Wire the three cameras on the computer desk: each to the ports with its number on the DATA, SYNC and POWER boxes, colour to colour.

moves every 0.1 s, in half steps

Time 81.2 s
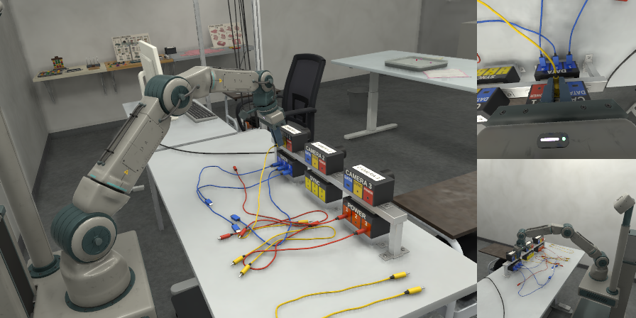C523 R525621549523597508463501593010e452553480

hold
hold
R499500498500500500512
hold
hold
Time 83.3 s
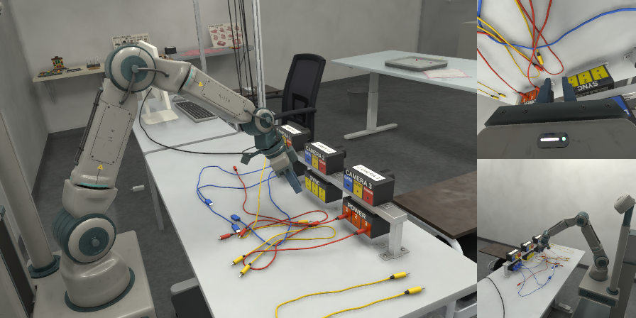C523 R532632482543590497506500600022e439531455

R508558441
R502548472
R501532492
R502516499
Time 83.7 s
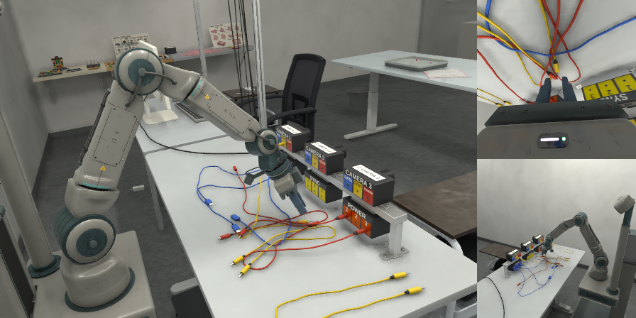C523 R533642474543590497506500600022e443533455

R500508500
R500502500
hold
hold
hold
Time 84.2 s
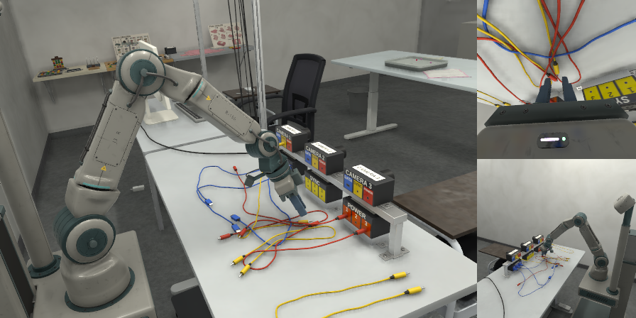C523 R533643474543590497506501600022e443533456

R500516503500494500496
R501532504500488500500
R501542504500490500500
R501538502500494500500
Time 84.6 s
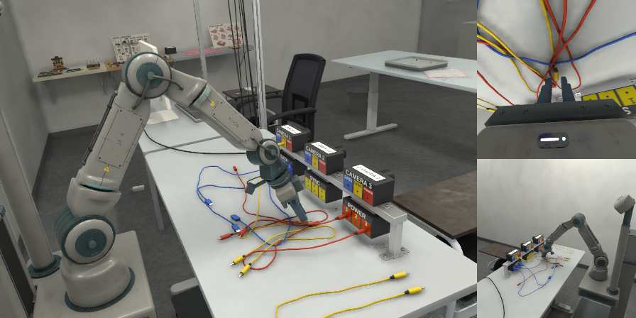C523 R533649475543590499500501600018e446535456

R500526500
R500512500
hold
hold
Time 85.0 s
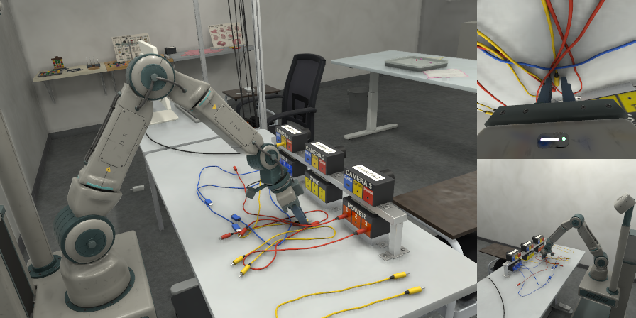C523 R533652475543590500499501600018e448536457

hold
R500504500500500500482
hold
hold
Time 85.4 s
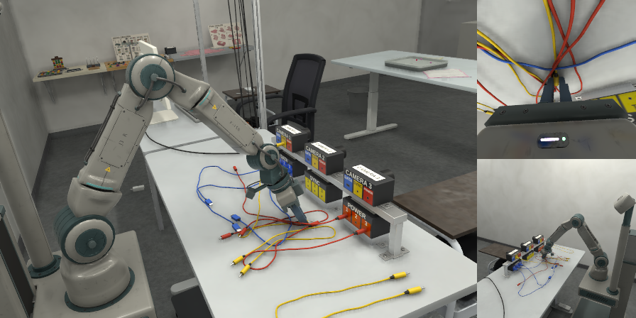C523 R533652475544590499499501600010e448536457

hold
hold
hold
R500480503
R498454507
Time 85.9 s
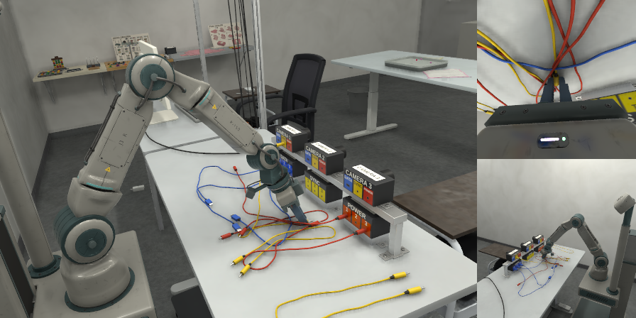C523 R533651475544590499499501600010e447536457

R497428521
R494418542500494500500
R490422574500476500500
R486438601502458499500
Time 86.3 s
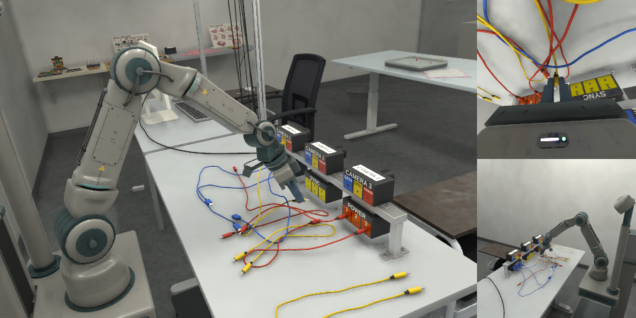C523 R532635483544590503493501600010e441531454

R490466616502446499500
R499490616502446499500
R507516591500462500500
R513534562500480500500
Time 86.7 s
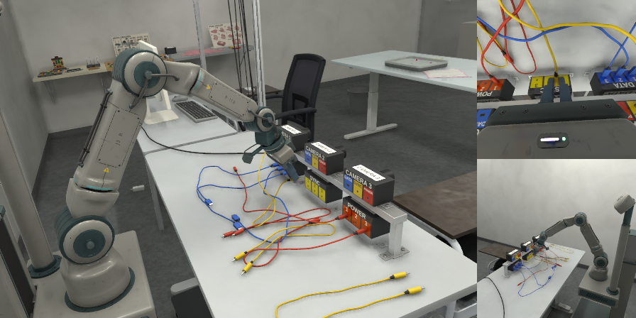C523 R532632505540590517460501592010e445533454

R516550531
R514556514
R510544502
R506526500
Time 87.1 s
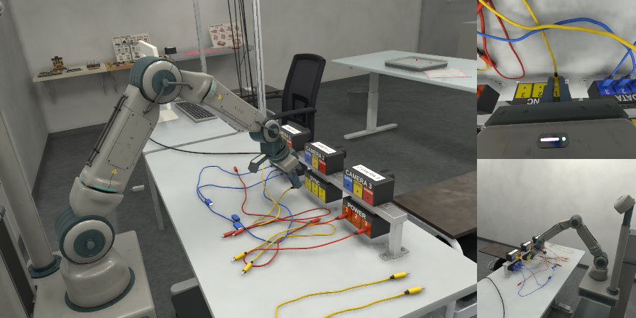C523 R534641510540590519457500590010e451539459

R503510500
R504504502
hold
hold
